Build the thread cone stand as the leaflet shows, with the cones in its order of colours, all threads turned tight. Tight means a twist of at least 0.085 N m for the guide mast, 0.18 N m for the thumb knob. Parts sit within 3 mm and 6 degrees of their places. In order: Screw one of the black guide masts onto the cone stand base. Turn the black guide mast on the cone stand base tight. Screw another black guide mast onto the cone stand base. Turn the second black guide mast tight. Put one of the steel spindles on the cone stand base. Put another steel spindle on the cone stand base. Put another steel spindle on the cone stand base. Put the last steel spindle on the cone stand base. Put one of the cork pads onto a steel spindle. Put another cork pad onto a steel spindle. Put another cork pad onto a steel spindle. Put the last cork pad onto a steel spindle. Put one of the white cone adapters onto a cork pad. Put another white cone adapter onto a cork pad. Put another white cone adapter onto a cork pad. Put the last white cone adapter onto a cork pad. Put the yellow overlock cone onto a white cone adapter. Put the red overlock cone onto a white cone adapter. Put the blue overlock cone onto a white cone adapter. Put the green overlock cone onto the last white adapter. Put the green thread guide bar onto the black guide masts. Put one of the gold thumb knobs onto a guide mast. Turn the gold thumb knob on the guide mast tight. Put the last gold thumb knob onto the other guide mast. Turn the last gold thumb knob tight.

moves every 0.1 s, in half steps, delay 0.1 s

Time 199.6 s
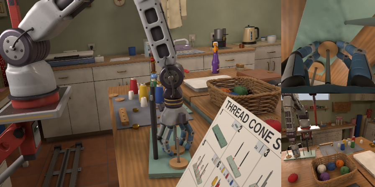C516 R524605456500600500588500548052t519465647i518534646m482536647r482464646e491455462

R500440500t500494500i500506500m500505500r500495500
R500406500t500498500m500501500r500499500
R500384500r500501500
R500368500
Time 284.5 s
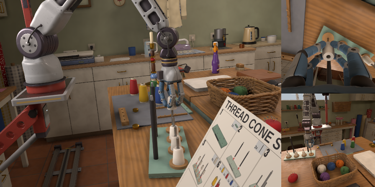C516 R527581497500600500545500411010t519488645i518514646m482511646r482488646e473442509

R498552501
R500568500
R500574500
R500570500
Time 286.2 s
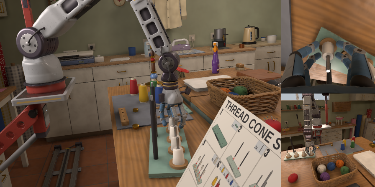C516 R526603497500600500545500411047t518468646i518531646m482531646r482469647e483456507

R500488500
R500466500
R500442500
R499412502
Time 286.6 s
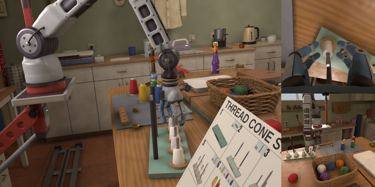C516 R526596497500600500545500411047t518468646i518532646m482531646r482468646e480451508

R496394509
R493392522
R491404535
R486426557500502500500
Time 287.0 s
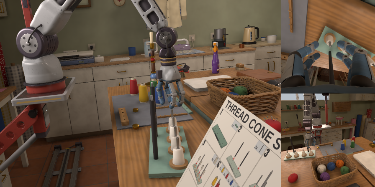C516 R525574502500600500545500411047t518468646i518532646m482531646r482468646e469438512

R481448579500504500500
R475474602501504502500
R472490617501504502500
R469504628500504500500
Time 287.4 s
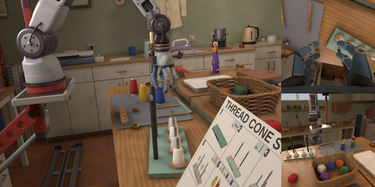C516 R521569520500600500543500410047t518468646i518532646m482531646r482468646e463431523

R466510633502506499500
R465512635
R467512635502506501500
R467512637
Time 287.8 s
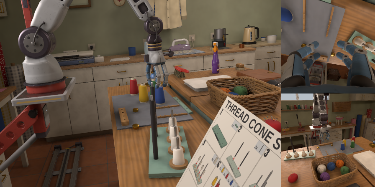C516 R514571547500600500539500408047t518468646i518532646m482531646r482468646e461430538

R467512635500506500500
R465510635
R467512635502506499500
R467512635
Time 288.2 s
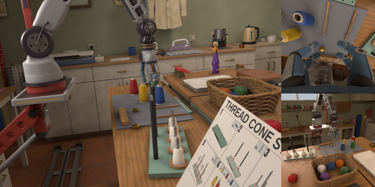C516 R507573574500600499536499407047t518468646i518532646m482531646r482468646e458431554

R467512635502506499500
R466512631
R470516622502504501500
R477520593502504501500
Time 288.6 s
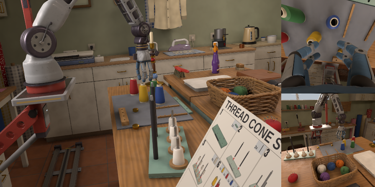C516 R500576600500600499533499406047t518468646i518532646m482531646r482468646e455435569

R486524564
R492520531
R497512513
R501506502
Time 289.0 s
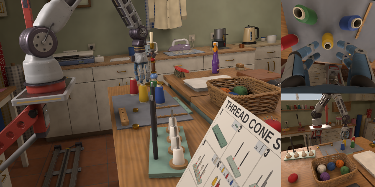C516 R498579608500600500532500405047t518468646i518532646m482531646r482468646e456439575

hold
hold
hold
R500504500
R500512500
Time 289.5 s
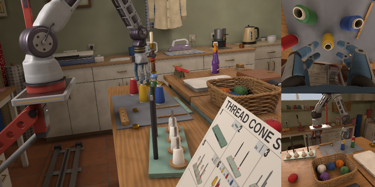C516 R498580608500600500532500405047t518468646i518532646m482531646r482468646e456439575

R501534502
R501552502
R501558502
R500550500
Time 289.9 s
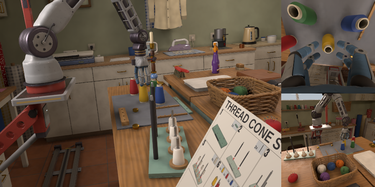C516 R498587609500600500532500405047t518468646i518532646m482531646r482468646e460445578

R500534500
R500518500
hold
hold
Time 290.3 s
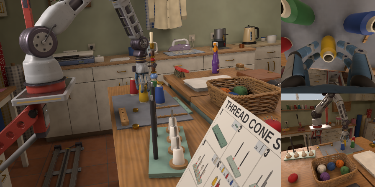C516 R498593609500600500532500405047t518468646i518532646m482531646r482468646e462448580

hold
Rt500503500i500497500m500497500r500503500
Rt500504500i500496500m500495500r500505500
Rt500504500i500496500
Rt500504500i500496500m500495500r500505500
Rt500504500i500496500m500495500r500505500
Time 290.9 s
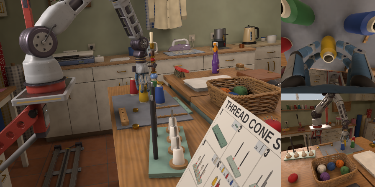C516 R498593609500600500532500405040t518473646i518528646m482527646r482473646e462448580

Rt500504500i500496500r500505500
Rt500504500i500496500m500496500r500505500
Rt500504500i500496500m500495500r500505500
Rt500504500i500496500r500505500
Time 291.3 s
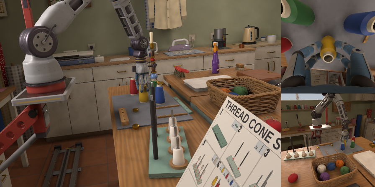C516 R498593609500600500532500405028t518478646i518523646m482522647r482478647e462448580

Rt500504501i500496501m500501500r500499500
Rt500499500i500500501m500499499r500501499
Rt500503499i500494498m500492498r500508498
Rt500507497i500489496m500486496r500514496
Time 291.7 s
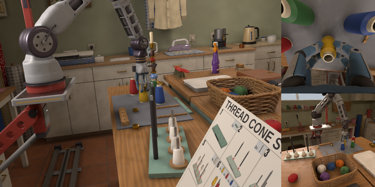C516 R498593609500600500532500405026t518479647i518522647m482522647r482478647e462448579

Ri500489496
R500498500
R500494500
R500480500
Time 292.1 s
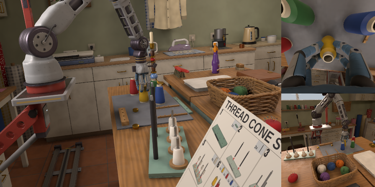C516 R498593609500600500532500405023t519481646i518520646m482520646r482480647e462448579

R501458498
R502436491
R505418478500502500500
R509418456t500508498i500488496m500486496r500515495
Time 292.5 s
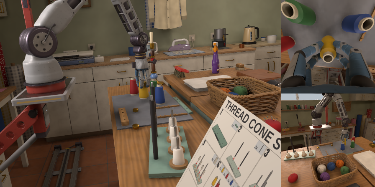C516 R499584608500600500532500405023t519481646i518520646m482520646r482480647e457440574

R517432430500504500500t500509497i500486495m500484495r500517494
R524454403498504501500t500510496i500485494m500484494
R528468385498506501500
R531476374m500484494r500517494
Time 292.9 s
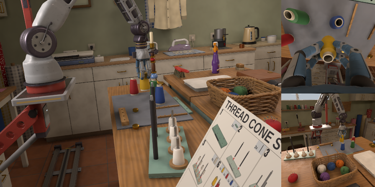C516 R503571589500600500529500404022t519482646i518520646m482520646r482480646e455431561

R530480370500506500500
R532482370500506500500
R530482370498506501500
R532482370498504501500
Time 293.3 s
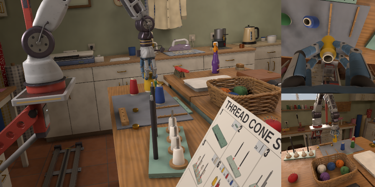C516 R509567567500600501525501403022t519482646i518520646m482520646r482480646e456428546

R530480368498504501500
R532480368498506501500
R532480370498506499500
R532482370498506499500
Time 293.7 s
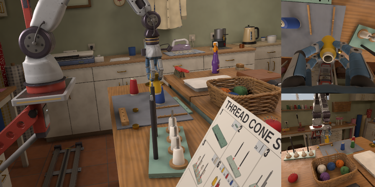C516 R515563540500600500522500402022t519482646i518520646m482520646r482480646e457426532

R530482370500506500500
R530482370500506500500
R528482371498506501500
R526480369498504501500
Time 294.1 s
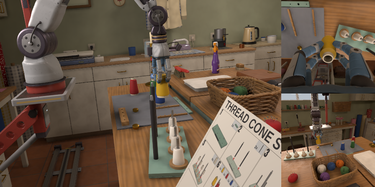C516 R522559511500600501517501402022t519482646i518520646m482520646r482480646e458427519

R524482370498504501500
R515484368498506499500
R509486369498506499500
R501486369500506500500
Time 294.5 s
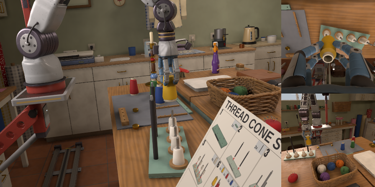C516 R525557488500600500514500401022t519482646i518520646m482520646r482480646e459430506

R497488369500506500500
R489490369498506501500
R482490368498506501500
R479496373
